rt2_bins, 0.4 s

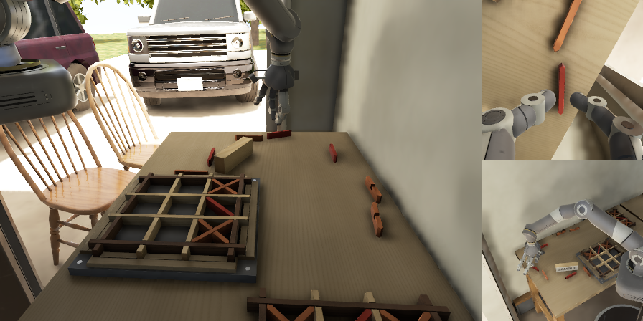R 748 -24 81, 2 8 -100, 33 94 8, 18, tips 0 -21 176, 30 122 159, 0 20 179, -30 124 157. Base. Camera 92 -755 396, 51 74 -44, 82 -58 -3

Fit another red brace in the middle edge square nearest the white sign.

0 131 130 118 128 128 131 225 128 128 128 128 128 128 128 128 128 128 128 128 128 128 128
